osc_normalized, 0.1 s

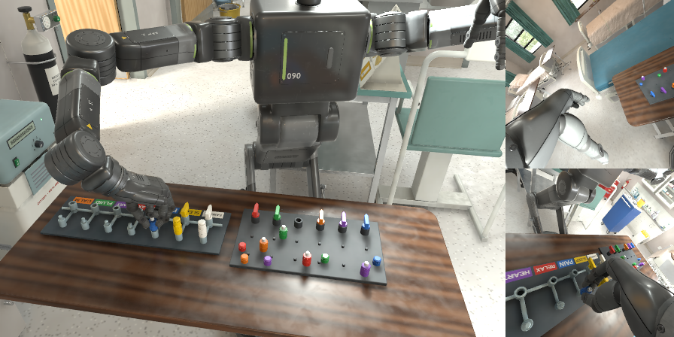R 432 -386 925, -1 -1 -100, -40 92 0, 7, tips 15 35 124, 24 56 126, 6 57 125, -10 43 56, -22 42 51. L 353 268 1226, 0 0 -100, -100 0 0, 96, tips 15 12 123, 21 -106 124, 4 -106 125, -13 -107 122, -28 -104 102. Base. Camera 1052 -239 1476, -82 8 -57, 9 100 0

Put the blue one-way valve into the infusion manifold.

[-0.004, 0.002, 0.005, 0.000, -0.001, -0.110, 1.00, 0.000, 0.000, 0.000, 0.000, 0.000, 0.000, 0.000, 0.000, 0.000, 0.000, 0.000, 0.000, 0.000, 0.000, 0.000, -0.004, -0.002, 0.002, 0.000, 0.000, 0.000, -1.00, 0.000, 0.000, 0.000, 0.000, 0.000, 0.000, 0.000, 0.000, 0.000, 0.000, 0.000, 0.000, 0.000, 0.000, 0.000, 0.000, 0.000, 0.000]
